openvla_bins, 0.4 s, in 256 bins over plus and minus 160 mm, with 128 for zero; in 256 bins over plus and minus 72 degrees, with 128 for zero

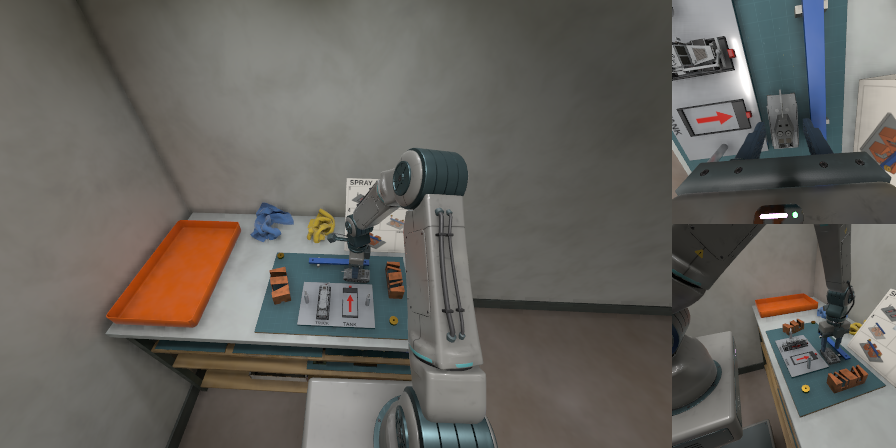R 71 162 896, 0 73 69, 11 -68 72, 53. Base. Camera 1594, 0 -73 -69

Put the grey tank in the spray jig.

125 146 145 128 128 128 124 128 128 128
